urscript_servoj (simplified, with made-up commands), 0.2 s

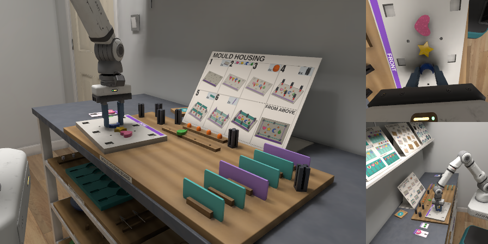R joints -46 31 112 0 37 -54, 403 355 49, 0 0 -100, -98 -18 0, 36. Torso joints 448. Camera 241 -497 305, 41 86 -29, 90 -43 2
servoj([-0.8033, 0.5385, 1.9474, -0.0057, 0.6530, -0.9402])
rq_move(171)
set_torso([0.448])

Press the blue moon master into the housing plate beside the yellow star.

servoj([-0.8033, 0.5407, 1.9482, -0.0058, 0.6500, -0.9401])
rq_move(136)
